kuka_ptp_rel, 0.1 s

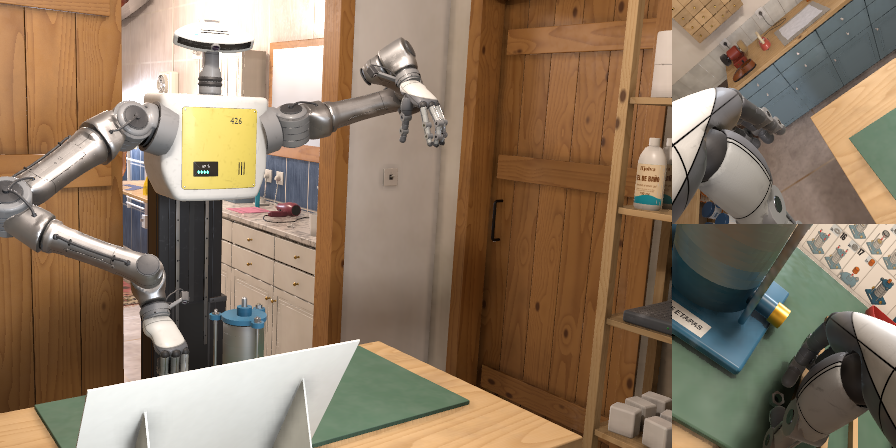R joints 28 61 -62 112 -164 55 -107, 481 -271 18, -1 0 -100, 100 2 -1, 12, tips 17 31 122, 18 71 124, 7 47 80, -11 44 71. L joints 69 97 -41 136 86 -79 62, 521 339 553, 0 0 -100, -100 0 0, 104, tips 9 10 133, 25 -112 135, 7 -113 135, -11 -113 131. Torso joints 934. Base. Camera 1878 -829 626, -81 56 -16, 56 83 4

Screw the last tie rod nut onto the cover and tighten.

R: PTP_REL {A1 -0.74, A2 -0.28, A3 0.72, A4 -0.38, A5 -0.13, A6 -0.28, A7 -0.63}
L: PTP_REL {A1 -0.17, A2 0.08, A3 -0.05, A4 0.12, A5 -0.14, A6 0.18, A7 0.06}
SET_torso({t1 1.2})
